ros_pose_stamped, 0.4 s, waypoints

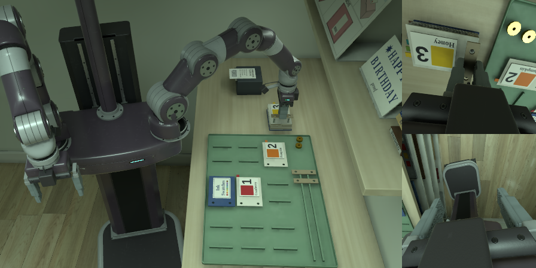R 326 -123 309, 0 0 -100, 0 -100 0, 94. L -98 640 78, 0 -1 -100, 98 -22 0, 19. Base. Camera 1040 132 1122, -72 12 -69, 18 98 -3
right_pose: {position: {x: 0.3259, y: -0.1230, z: 0.3088}, orientation: {x: 1.000, y: 0.000, z: 0.000, w: 0.001}}
right_gripper: {position: 0.0940}
left_pose: {position: {x: -0.0983, y: 0.6403, z: 0.0781}, orientation: {x: 0.780, y: 0.626, z: -0.003, w: 0.003}}
left_gripper: {position: 0.0192}
base: {forward: 0.0000, left: 0.0000, turn_left: 0.000}

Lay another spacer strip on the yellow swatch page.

right_pose: {position: {x: 0.3257, y: -0.1230, z: 0.3088}, orientation: {x: 1.000, y: 0.000, z: -0.001, w: 0.001}}
left_pose: {position: {x: -0.0981, y: 0.6398, z: 0.0593}, orientation: {x: 0.779, y: 0.626, z: -0.003, w: 0.002}}
left_gripper: {position: 0.0165}
base: {forward: -0.0003, left: 0.0000, turn_left: 0.000}
